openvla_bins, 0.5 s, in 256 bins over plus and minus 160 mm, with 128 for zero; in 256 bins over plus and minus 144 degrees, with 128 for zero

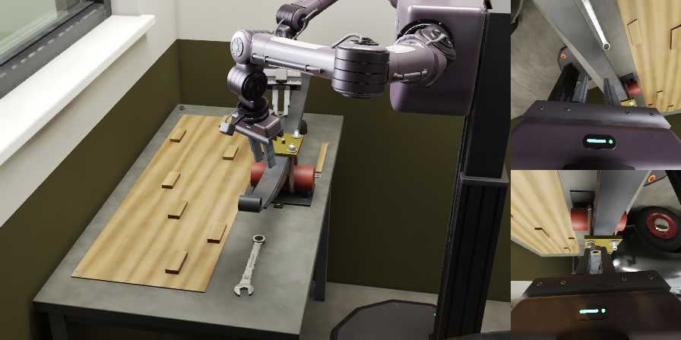R 70 -161 1938, -4 97 -23, 100 3 -5, 18. L 21 -25 1585, 18 77 61, -70 -34 63, 29. Base. Camera 988, -1 -88 -48

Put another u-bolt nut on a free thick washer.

158 152 93 128 113 120 0 128 129 127 128 128 128 67 128 128 128
